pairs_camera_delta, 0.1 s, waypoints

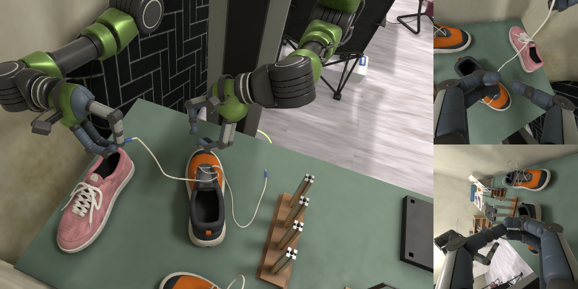R -178 5 567, 72 67 18, -61 50 62, 0, tips 0 -7 130, 12 5 130, -12 7 131. L -44 -12 651, -59 67 45, -65 -73 22, 15, tips 0 17 129, 12 -16 131, -12 -15 131. Base. Camera 790, 4 -56 -83

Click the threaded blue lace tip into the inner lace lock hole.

R: position x=+0 y=+0 z=-1 rotation rx=-0.1 ry=+0.1 rz=-0.1 thumb thumb_x=+0 thumb_y=+1 thumb_z=-1 index index_x=+0 index_y=+0 index_z=+0 middle middle_x=+0 middle_y=-2 middle_z=-1 | L: position x=-26 y=-16 z=-38 rotation rx=+0.9 ry=-1.1 rz=+0.1 grip=+1 thumb thumb_x=+0 thumb_y=+0 thumb_z=+0 index index_x=+0 index_y=+0 index_z=+0 middle middle_x=+0 middle_y=+0 middle_z=+0 | base forward=+0 left=+0 turn_left=+0.0
